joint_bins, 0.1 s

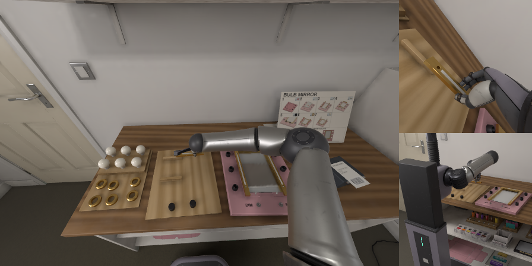R joints 109 24 59 99 -117 -56 87, 555 -2 74, 1 1 -100, 100 1 1, 15, tips 12 26 104, 20 53 105, 5 53 105, -8 36 47. Torso joints 702. Base. Head -3 43. Camera 134 -5 600, 73 -4 -68, -5 -100 0

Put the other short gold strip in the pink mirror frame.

135 144 122 144 122 128 129 0 127 125 129 128 130 129 128 129 129 128 128 128 128 128 128 128 128 128
